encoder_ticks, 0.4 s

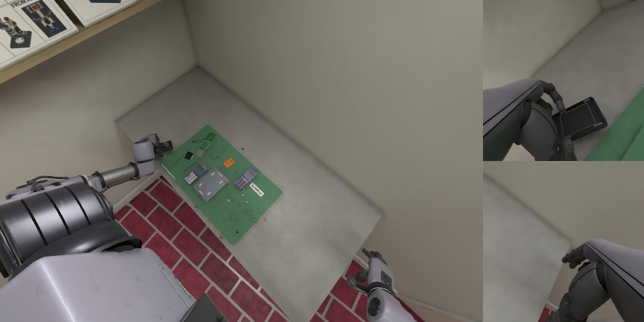R joints -9 36 105 -151 56 -170, 428 -319 131, 0 0 -100, 100 0 0, 96, tips 15 -12 123, 26 105 124, 5 106 125, -16 106 122, -40 102 103. L joints -39 44 88 -6 -46 108, 213 625 39, 5 -1 -100, -29 -96 0, 27, tips 15 -18 109, 24 -75 110, 5 -44 67, -11 -40 59, -27 -37 54. Torso joints 621. Base. Head 45 68. Camera 201 40 889, 27 27 -92, 70 -71 0
1941,2456,3241,331,2690,119,96,15,-12,123,26,105,124,5,106,125,-16,106,122,-40,102,103,1605,2549,3048,1983,1525,3272,27,15,-18,109,24,-75,110,5,-44,67,-11,-40,59,-27,-37,54,621,0,0,2048,2554,2818

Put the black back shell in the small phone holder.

1941,2455,3242,330,2690,119,96,15,-12,123,26,105,124,5,106,125,-16,106,122,-40,102,103,1510,2549,3221,1903,1578,3135,12,16,-27,107,23,-67,107,5,-44,63,-12,-42,56,-27,-38,52,621,0,0,2048,2554,2818
